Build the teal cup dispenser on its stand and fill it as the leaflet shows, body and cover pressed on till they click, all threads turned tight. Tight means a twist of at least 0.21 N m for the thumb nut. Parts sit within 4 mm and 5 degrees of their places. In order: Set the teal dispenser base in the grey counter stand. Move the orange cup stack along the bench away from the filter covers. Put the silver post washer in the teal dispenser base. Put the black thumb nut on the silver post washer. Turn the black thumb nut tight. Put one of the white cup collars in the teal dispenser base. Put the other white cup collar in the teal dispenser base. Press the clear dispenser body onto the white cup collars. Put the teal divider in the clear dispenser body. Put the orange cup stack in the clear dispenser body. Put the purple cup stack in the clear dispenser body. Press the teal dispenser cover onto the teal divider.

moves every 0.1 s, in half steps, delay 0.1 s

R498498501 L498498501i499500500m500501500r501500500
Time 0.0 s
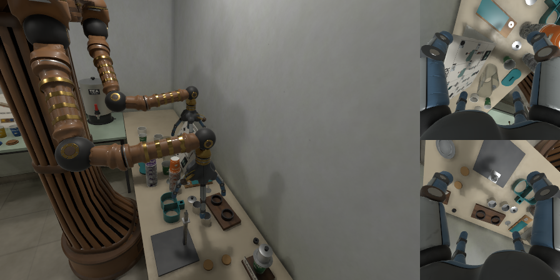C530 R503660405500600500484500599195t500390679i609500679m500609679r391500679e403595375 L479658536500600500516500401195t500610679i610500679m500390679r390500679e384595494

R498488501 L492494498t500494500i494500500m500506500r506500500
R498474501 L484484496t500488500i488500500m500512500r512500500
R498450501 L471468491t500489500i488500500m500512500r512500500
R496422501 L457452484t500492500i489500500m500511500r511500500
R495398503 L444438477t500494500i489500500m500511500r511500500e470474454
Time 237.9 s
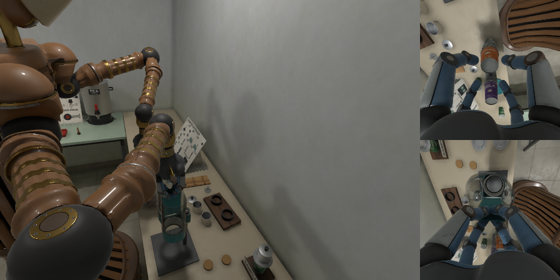C530 R476642387511599497408512538007t500490679i512503680m498516674r483502674e459567285 L432662457499600500443500418076t500548679i547500679m500453679r453500679e415545548

R496486503t500484501i514498499m502518503r481498503
R496484503i513498500m501515504r484499504
R497482501r491499503
R496484500m502508503r498500502
R496488500m501504502r501500501
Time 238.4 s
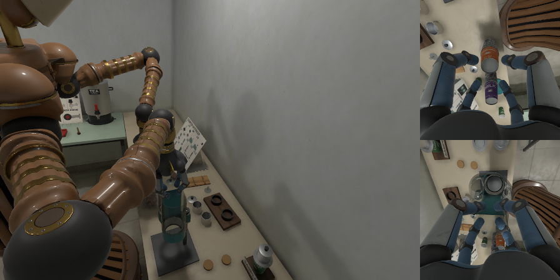C530 R476638387511599497408512538039t500474679i526501679m499532678r466500678e458565285 L432662457499600500443500418076t500548679i547500679m500453679r453500679e415545548

R497492501m500499500r503500500
Rm500496500r504500500
Rm500495500r504500500
Rm500495500r504500500
Rm500495500r504500500
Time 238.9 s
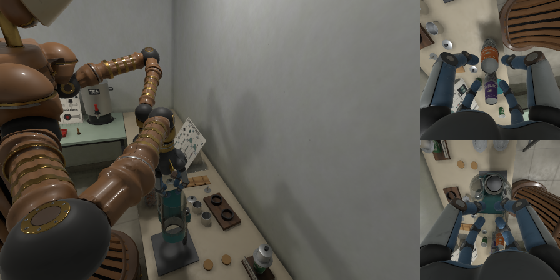C530 R476637386511599497408512538039t500474679i527500679m500532679r469500679e458564285 L432662457499600500443500418076t500548679i547500679m500453679r453500679e415545548

Rm500495500
R496492503t500493500i506500500m500503500r496500500 L497502501
R496480503t500488500i512500500m500510500r489500500 L497508501
R494460506507500504500t500484500i516500500m500516500r484500500 L497518501
R491442516522500510500t500483500i518500500m500518500r482500500 L498528499
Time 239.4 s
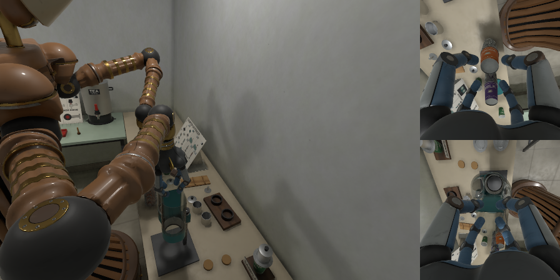C530 R476635387511599497408512538045t500467679i532500679m500532679r468500679e458563285 L432663457499600500443500418076t500548679i547500679m500453679r453500679e415546548

R487436529538498518500t500483500i518500500m500518500r482500500e459540462 L498540499
R484438539550498525500r488500500e455578458 L497548501
R483444545561498530500e451614460 L497552501
R483452548564498532500e455636474 L497552501499500497500
R484458546565498531500e457648491 L497546501
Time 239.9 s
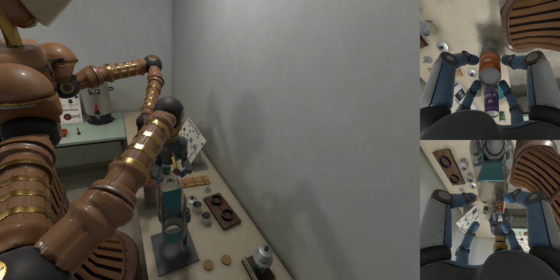C530 R471618397491592539409476534090t500445679i554500679m500554679r446500679e447577276 L432676456499600500443500418076t500548679i547500679m500453679r453500679e418555547

R484462546565496531500e459652505 L499536502
R483464545564496532500e462650520 L497526501
R482466547562496533500e466638529 L495516502
R480470550560496532500e468630539 L497508501
R478470554558496531500e468634555 L497504501
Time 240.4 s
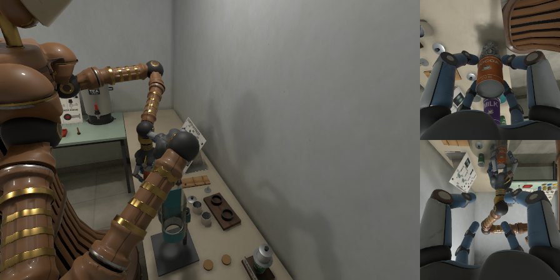C530 R467607411467550580421439506090t500445679i555500679m500555679r445500679e437614277 L432684456500600500443500418076t500548679i547500679m500453679r453500679e420562546

R476472557555496529500e469636570
R479478557546496525500e475618573
R480486550537498520500e478592566 L497498501
R484496534526498511500
R489506521513500505500
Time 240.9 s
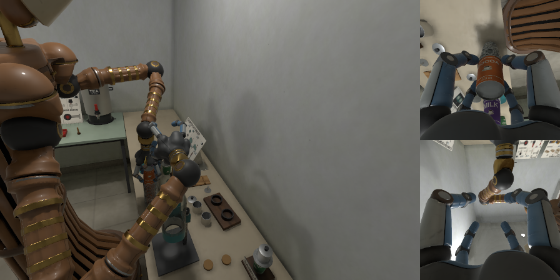C530 R462600425458504591437426474090t500445679i555500679m500555679r445500679e429645294 L432685457500600500443500418076t500548679i547500679m500453679r453500679e420562546

R493506510505500503500
hold
hold
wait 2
Li499500500
Lt500495500i495500500m500505500r505500500
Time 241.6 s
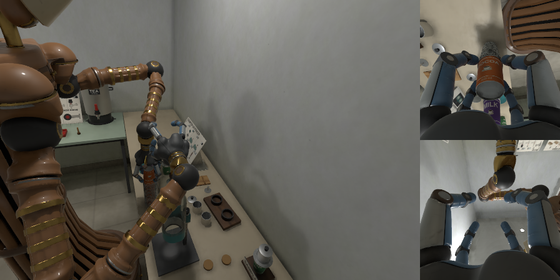C530 R461601427458500591439426471090t500445679i555500679m500555679r445500679e427651298 L432685456500600500443500418076t500548679i547500679m500453679r453500679e420562546

hold
Lt500495500i495500500m500505500r505500500
Lt500496500i495500500m500505500r505500500
Lt500496500i495500500m500505500r505500500
Lt500496500i495500500m500505500r505500500
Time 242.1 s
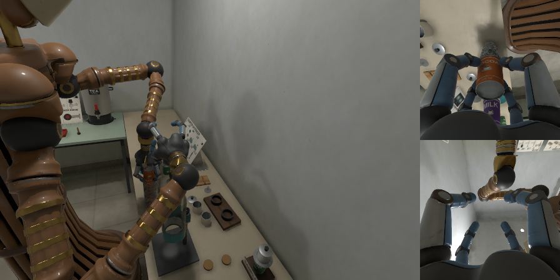C530 R461601427458500591439426471090t500445679i555500679m500555679r445500679e427651298 L432685456500600500443500418064t500542679i542500679m500458679r458500679e420562546

Lt500496500i495500500m500505500r505500500
Lt500495500i499500500m499500500r500500499
Lt500498499i495500498m500505498r505500498
Lt500495497i490500496m500510496r510500496
R497498501 Lt500492496i486500494m500515494r515500495
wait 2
L497486501m500513495
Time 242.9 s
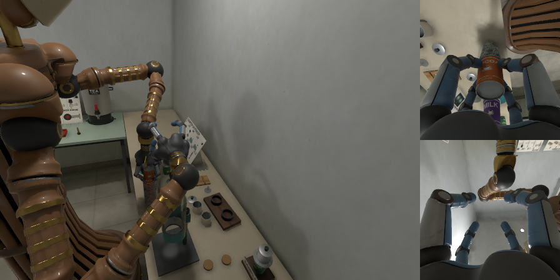C530 R461600427458500591439426471090t500445679i555500679m500555679r445500679e427651298 L432685456500600500443500418055t500538678i537500678m500463678r462500678e420563546

L497470501
L499444506495500497500e475458521
L499424515488500493500e451438540
L501418528478500490500e420430564
L502424538473500488500e395448586
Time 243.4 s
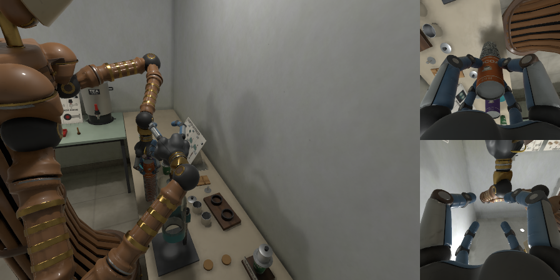C530 R461600427458500591439426471090t500445679i555500679m500555679r445500679e427651298 L433671458504600494443497418055t500538678i537500678m500463678r462500679e415554551

L501430544469500486500e374470596
L500438543466500486500e364488593
L496444541466500486500e359504585
L496448541466500484500e355516576
L494448540466500484500
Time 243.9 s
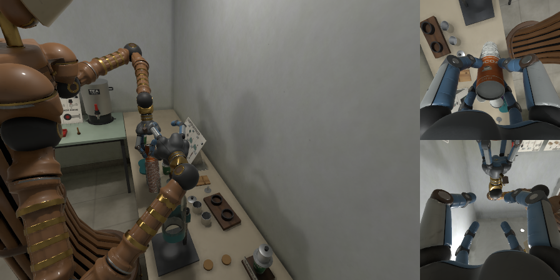C530 R461600427458500591439426471090t500445679i555500679m500555679r445500679e427651298 L433654468516592465441481421055t500538678i537500678m500463678r462500679e381545574

L492450541463500485500
L490450540463500485500
L490450540462500482500
L488450539462500482500
L488448539462500482500
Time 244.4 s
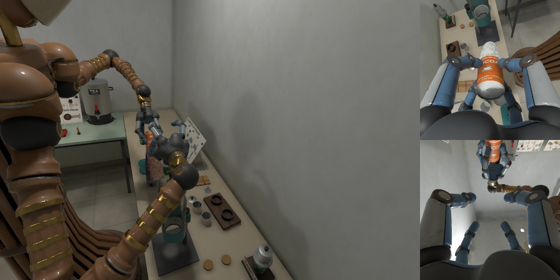C530 R461600427458500591439426471090t500445679i555500679m500555679r445500679e427651298 L432639478529572438437466430055t500538678i537500678m500463678r462500679e339559588

L490448536459500483500
L489448533459500483500
L489444533459500483500e413648460
L486436534456502481500e427644450
L487428536454502480500
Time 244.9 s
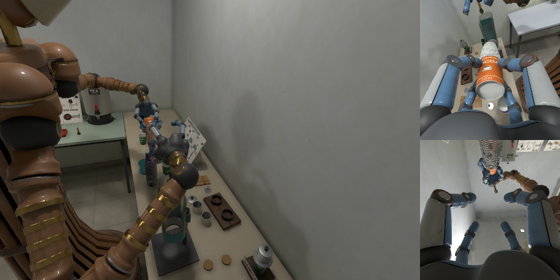C530 R461600427458500591439426471090t500445679i555500679m500555679r445500679e427651298 L430625487539544419431455443055t500538678i537500678m500463678r462500679e306598584

L492418536454502480500
L496416529458502482500
L505434503469502486500e516570470
L517458477480502491500e528540490
L515478467488502496500
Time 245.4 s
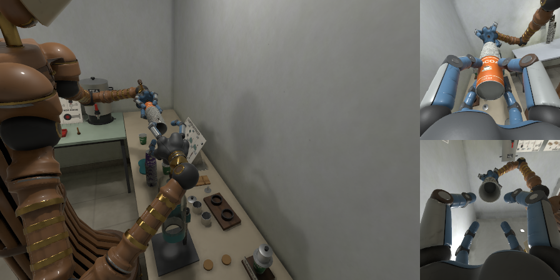C530 R461600427458500591439426471090t500445679i555500679m500555679r445500679e427651298 L429602494543504410422450461055t500538678i537500678m500463678r462500679e298626571

L510492473
L504498484
hold
Li488500496r513498495
hold
hold
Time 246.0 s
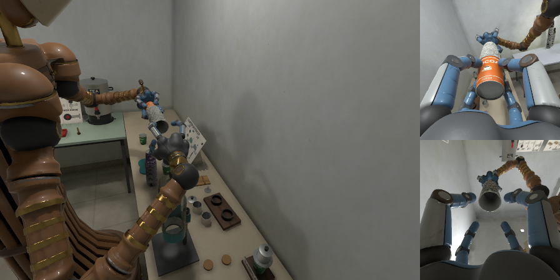C530 R461600427458500591439426471090t500445679i555500679m500555679r445500679e427651298 L431600490542500409422450463055t500538678i537500678m500463678r462500679e303628571

hold
hold
hold
L497498496
hold
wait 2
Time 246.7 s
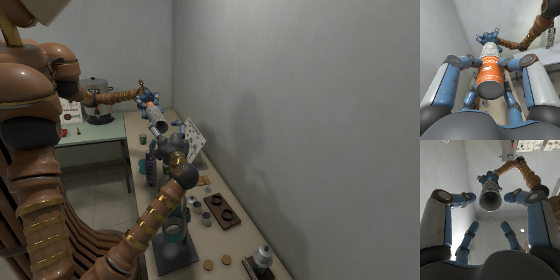C530 R461600427458500591439426471090t500445679i555500679m500555679r445500679e427651298 L431600489542500409422450463055t500538678i537500679m500463678r463500678e303628571

R495500504t500502500i499500500m500498500r501500500
R493502510t500507498i491500498m500490498r509500498
R487504520502500501500t500503500i498500500m500497500r502500500
R483504532t500505499i493500499m500493498r507500499e506510514
R478504541502500501500t500499501i502500501m500503501r498500501e511508517
R476502544502500501500e513508518
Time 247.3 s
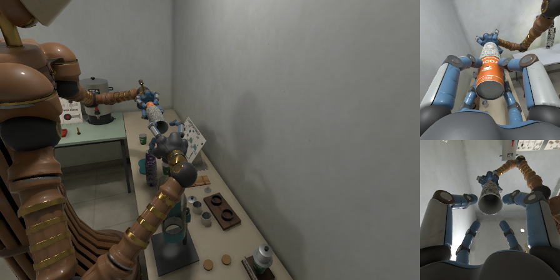C530 R459601431458499591439426471080t500449678i550500678m500549678r450500678e428652300 L431600489542500409422450463055t500538678i537500679m500463678r463500678e303628571

R479500539m500504501e514506517 L498500499
R482498529t500499500e514502512
R488498518e510500507
R493498510e507500504
R495500504e504500502
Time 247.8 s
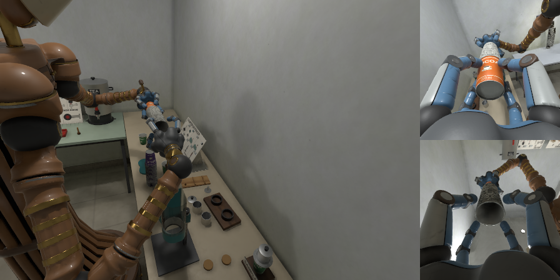C530 R454602442457498590440426470084t500449679i552500679m500552679r449500679e431654304 L432601490542500409422450463055t500538678i537500679m500463678r463500678e303628571

hold
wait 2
R497498496
Li488499495r512500495
R498498495
hold
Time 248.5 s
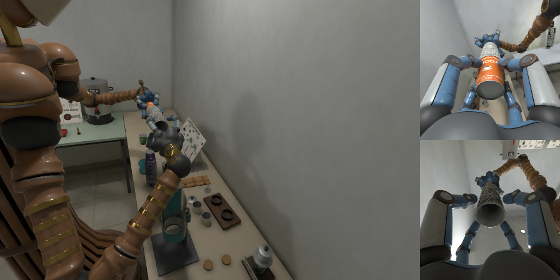C530 R454602442458498591440426470084t500449679i552500679m500552679r449500679e431654304 L432601490542500409422450463055t500538678i537500679m500463678r463500678e303628571

hold
hold
Rt500505500i495500500m500495500r505500500
hold
Rt500505500i495500500m500495500r505500500
Rt500505500i495500500m500495500r505500500
